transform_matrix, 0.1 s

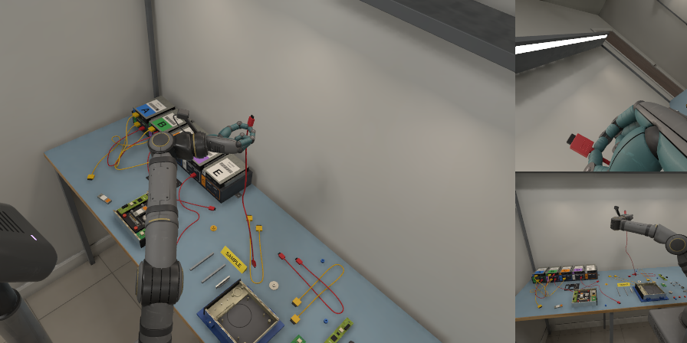R 541 235 574, 99 0 15, 0 -100 0, 0, tips 15 30 91, 16 42 92, 6 37 55. Base. Camera -24 -271 1203, 54 45 -72, 71 -69 10
matrix: -0.153 0.001 0.988 0.541 -0.003 -1.000 0.000 0.235 0.988 -0.003 0.153 0.574; gripper: 0.000; thumb: 0.015 0.030 0.091; index: 0.016 0.042 0.092; middle: 0.006 0.037 0.055
base: 0.000 0.000 0.000

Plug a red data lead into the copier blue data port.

matrix: -0.153 0.000 0.988 0.541 -0.002 -1.000 0.000 0.237 0.988 -0.002 0.153 0.574; thumb: 0.015 0.036 0.089; index: 0.017 0.036 0.089; middle: 0.005 0.037 0.054
base: 0.000 0.050 0.001
